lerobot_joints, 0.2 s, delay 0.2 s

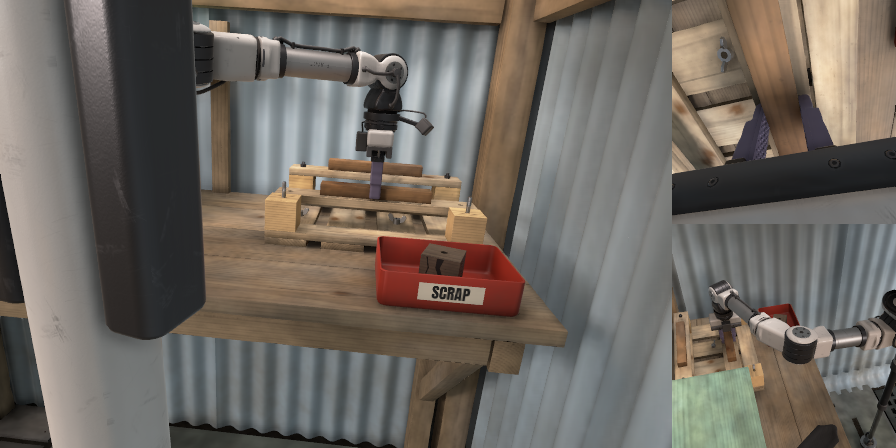R joints -30 100 93 80 -101 -89 26, 825 -100 898, -1 -1 -100, -97 -26 1, 32. Torso joints 579. Base. Camera -11 -298 1091, 91 30 -30, 33 -94 7
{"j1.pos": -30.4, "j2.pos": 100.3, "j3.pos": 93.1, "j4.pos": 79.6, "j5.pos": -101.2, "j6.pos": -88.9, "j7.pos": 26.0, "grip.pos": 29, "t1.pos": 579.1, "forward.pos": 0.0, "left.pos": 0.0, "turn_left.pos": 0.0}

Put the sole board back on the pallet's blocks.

{"j1.pos": -33.2, "j2.pos": 106.3, "j3.pos": 87.6, "j4.pos": 85.4, "j5.pos": -106.5, "j6.pos": -93.6, "j7.pos": 21.8, "grip.pos": 0, "t1.pos": 579.0, "forward.pos": 0.0, "left.pos": 0.1, "turn_left.pos": 0.0}
